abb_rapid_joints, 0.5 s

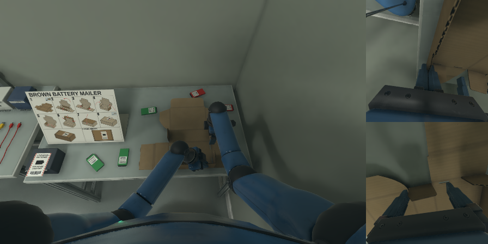R joints -8 22 67 0 -87 -85, 563 -149 55, 2 0 -100, -100 -4 -2, 94. L joints -34 2 89 27 -72 -58, 390 -104 63, 3 -53 -85, 100 5 1, 6. Torso joints 826. Base. Head 0 57. Camera 99 1 898, 54 0 -84, 0 -100 0
T_ROB_R: MoveAbsJ [-7.9,21.5,66.5,-0.2,-86.9,-84.6], vmax, fine, tool0;
T_ROB_R: g_MoveTo 94.0;
T_ROB_L: MoveAbsJ [-33.7,1.6,88.5,26.5,-71.6,-58.1], vmax, fine, tool0;
T_ROB_L: g_MoveTo 6.2;
Set_torso [825.9];
Set_base [0.0,0.0,0.0];
Set_head [0.1,57.3];

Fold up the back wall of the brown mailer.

T_ROB_R: MoveAbsJ [-8.0,16.7,77.4,0.2,-95.5,-84.5], vmax, fine, tool0;
T_ROB_L: MoveAbsJ [-33.7,1.9,86.9,26.8,-70.8,-58.7], vmax, fine, tool0;
T_ROB_L: g_MoveTo 0.0;
Set_torso [825.1];
Set_base [-0.1,0.1,0.0];
Set_head [0.2,57.3];
